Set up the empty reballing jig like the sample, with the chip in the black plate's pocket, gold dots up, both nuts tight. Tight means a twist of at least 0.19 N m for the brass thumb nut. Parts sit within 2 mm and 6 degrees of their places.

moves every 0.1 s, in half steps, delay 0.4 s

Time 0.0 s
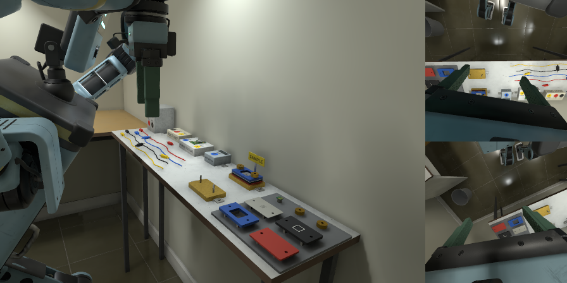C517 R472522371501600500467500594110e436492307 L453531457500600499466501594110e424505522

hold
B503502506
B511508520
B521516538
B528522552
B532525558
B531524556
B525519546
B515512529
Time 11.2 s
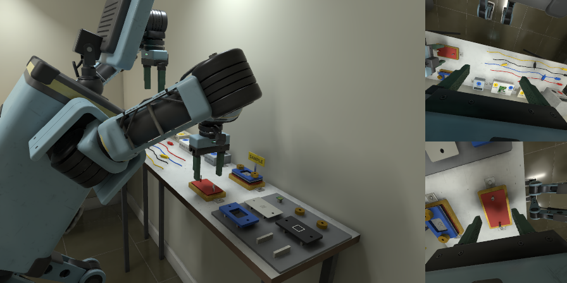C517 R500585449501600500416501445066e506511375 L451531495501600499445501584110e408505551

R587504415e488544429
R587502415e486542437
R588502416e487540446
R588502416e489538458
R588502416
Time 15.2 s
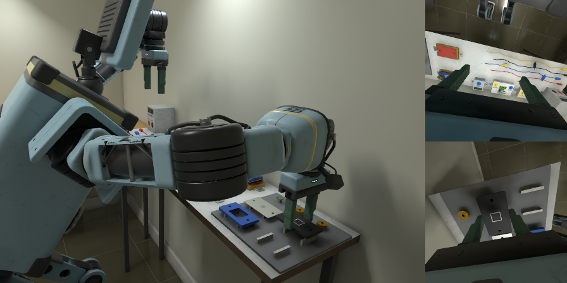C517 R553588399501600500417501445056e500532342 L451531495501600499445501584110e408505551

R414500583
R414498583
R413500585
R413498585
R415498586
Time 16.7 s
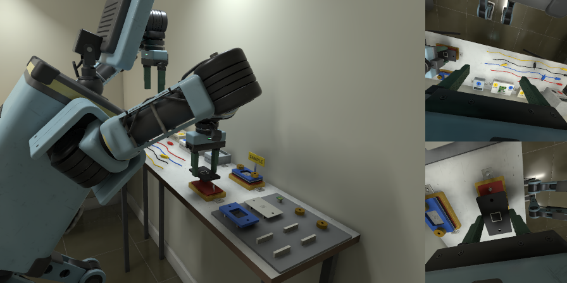C517 R497586454501600499417500445056e507511380 L451531495501600499445501584110e408506551

R509500489
R511504483
R512506481
R510508485499500502500
R505508492
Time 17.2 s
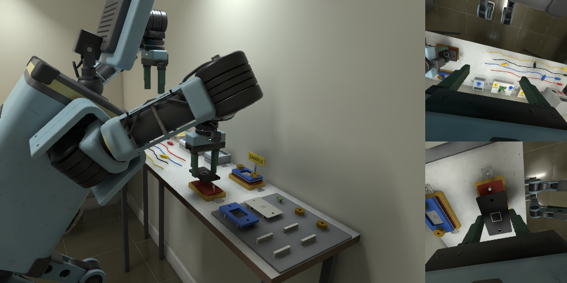C517 R497586453501600500417501445056e507512379 L451531495501600499445501584110e408506551

R503512499
R500516500
R500516500
R500512500
hold
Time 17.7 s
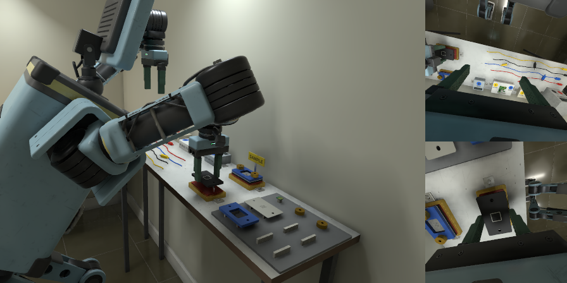C517 R499588450500600500417500445056e507513375 L451531495501600499445501584110e408506551

hold
hold
R500504500
R500508500
R500510500
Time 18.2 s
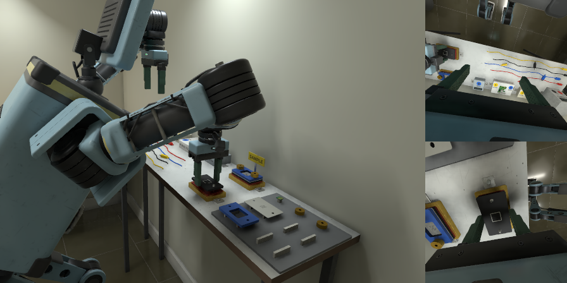C517 R499591450500600500417500445056e508515376 L451531495501600499445501584110e408506551

R500510500
hold
hold
hold
R500500500500500500510
hold
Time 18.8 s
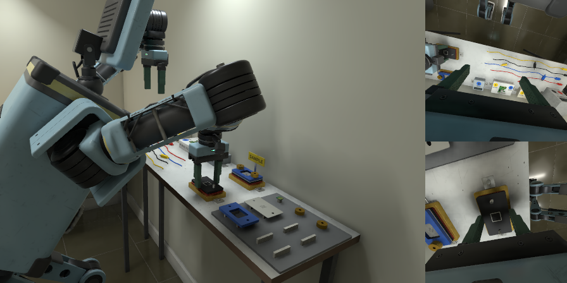C517 R499593450500600500417500445056e508515376 L451531495501600499445501584110e408506551

hold
hold
R500492500
R500476500
R503460499
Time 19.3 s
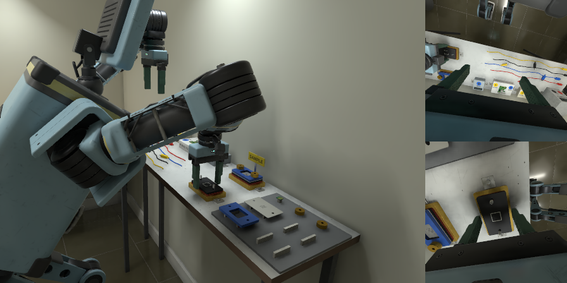C517 R499593450500600500417500445066e508515376 L451531495501600499445501584110e408506551

R508448498
R528456494500500500493
R556476486
R585494478500500500486
R604502474
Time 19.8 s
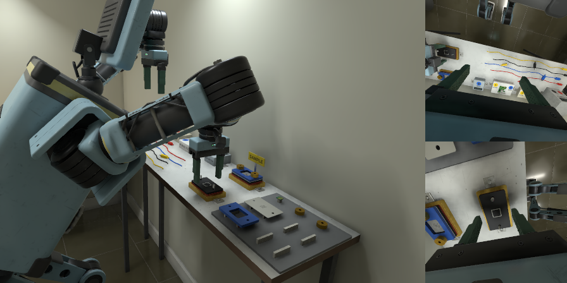C517 R500587450500600500417500445066e507514375 L451531495501600499445501584110e408506551

R615502471498502499490
R618502471
R616502470498500499491e513528499
R614502470
R599508475500500500496
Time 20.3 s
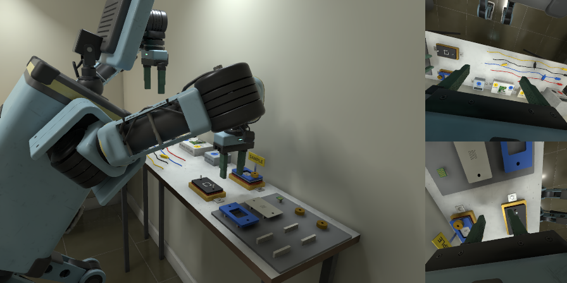C517 R520582445500600500417500445042e507516369 L451531495501600499445501584110e408506551

R573514482
R542518489
R517516496
R504512500
hold
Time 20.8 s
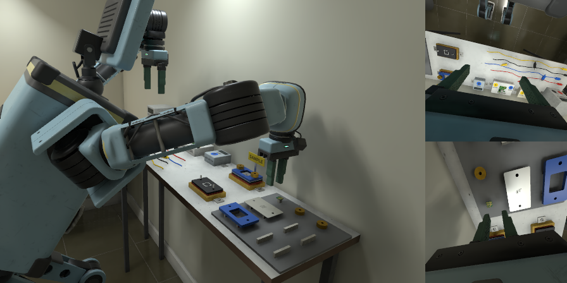C517 R549583437499600500416499445026e510522370 L452531495501600499445501584110e408506551

R499502502
hold
hold
R497502501501500498500
R497508501
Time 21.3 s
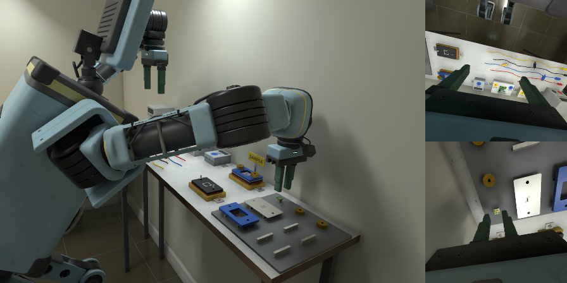C517 R552586437500600500416500445026e511524371 L451531495501600499445501584110e408506551

R497516501503500499500
R497522501
R499524502
R500524500
R500518500
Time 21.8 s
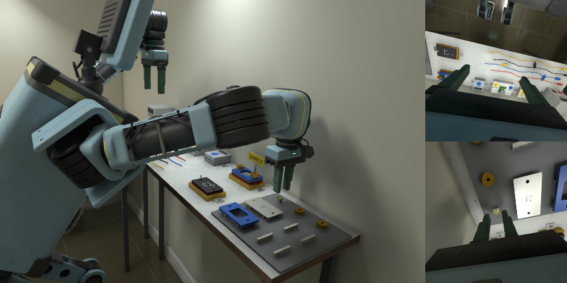C517 R552587437501600501417501445026e511524371 L451531495501600499445501584110e408506551

R500512500
hold
hold
R500500500500500500486
hold
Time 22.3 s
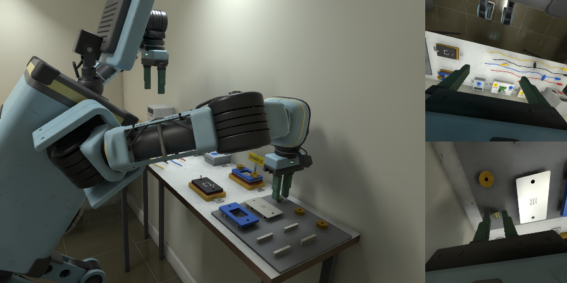C517 R552593437501600501417501445026e512527370 L451531495501600499445501584110e408506551

hold
hold
hold
R500500500500500500496
hold
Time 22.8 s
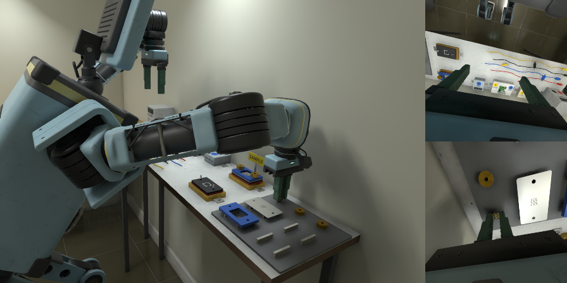C517 R552593437501600501417501445015e512527370 L451531495501600499445501584110e408506551

hold
R500488500
R500476500
R497464501
R492462502
R474476507
R449490513
R422498519
R403498526
